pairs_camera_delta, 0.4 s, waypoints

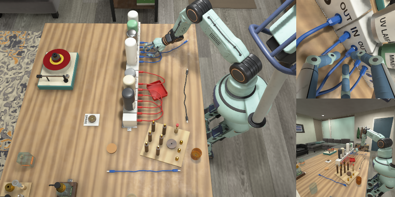R -8 -323 1827, -75 32 58, -32 -94 10, 28, tips 0 -22 147, 19 11 147, -19 11 146. Base. Camera 1469, 0 -50 -87

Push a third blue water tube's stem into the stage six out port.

position x=-1 y=+2 z=+0 grip=-9 thumb thumb_x=+0 thumb_y=+5 thumb_z=+0 index index_x=-4 index_y=-2 index_z=+0 middle middle_x=+4 middle_y=-2 middle_z=+0 | base forward=+0 left=+0 turn_left=+0.0
